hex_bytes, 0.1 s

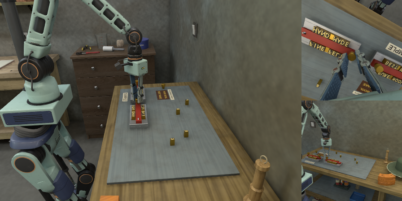R -76 437 934, 0 100 0, -70 0 71, 23. Base. Camera 517, -1 44 90, 100 3 0

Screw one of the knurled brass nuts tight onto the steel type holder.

8008008007FD800812D9F800800800
